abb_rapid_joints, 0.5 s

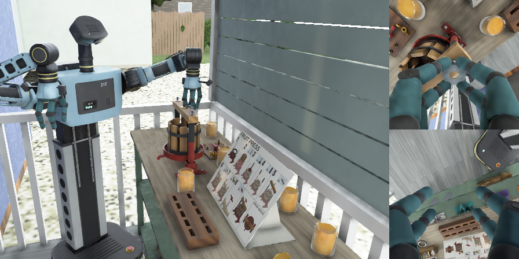R joints 134 71 -102 107 -67 114 91, 389 -332 389, 0 0 -100, -62 79 0, 57, tips 19 -37 131, 19 37 132, -19 36 131, -19 -36 131. L joints 123 53 -103 95 -70 102 -31, 471 261 345, 0 0 -100, 29 -96 0, 4, tips 19 9 130, 19 -11 130, -19 -11 130, -19 11 130. Torso joints 713. Base. Camera 1421 -792 742, -62 70 -34, 74 67 2
T_ROB_R: MoveAbsJ [133.9,70.9,-101.9,106.9,-66.9,113.8,91.2], vmax, fine, tool0;
T_ROB_R: g_MoveTo 57.2;
T_ROB_R: Set_thumb [18.6,-36.6,131.2];
T_ROB_R: Set_index [18.6,36.8,131.5];
T_ROB_R: Set_middle [-18.6,36.0,130.9];
T_ROB_R: Set_ring [-18.6,-36.2,130.7];
T_ROB_L: MoveAbsJ [122.6,53.1,-103.0,95.1,-69.5,101.7,-31.5], vmax, fine, tool0;
T_ROB_L: g_MoveTo 4.4;
T_ROB_L: Set_thumb [19.3,9.5,130.1];
T_ROB_L: Set_index [18.6,-11.2,129.8];
T_ROB_L: Set_middle [-18.6,-11.4,129.6];
T_ROB_L: Set_ring [-18.6,11.2,129.7];
Set_torso [712.7];
Set_base [0.0,0.0,0.0];

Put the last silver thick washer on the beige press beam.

T_ROB_R: g_MoveTo 56.8;
T_ROB_R: Set_thumb [18.6,-36.4,131.2];
T_ROB_R: Set_index [18.6,36.9,131.5];
T_ROB_R: Set_middle [-18.6,36.3,130.9];
T_ROB_R: Set_ring [-18.6,-36.6,130.7];
T_ROB_L: MoveAbsJ [121.5,53.7,-103.4,96.0,-70.4,100.2,-31.4], vmax, fine, tool0;
T_ROB_L: g_MoveTo 0.0;
T_ROB_L: Set_thumb [18.0,4.1,127.9];
T_ROB_L: Set_index [21.6,-2.2,125.8];
T_ROB_L: Set_middle [-15.6,-1.4,125.6];
T_ROB_L: Set_ring [-15.6,1.2,125.7];
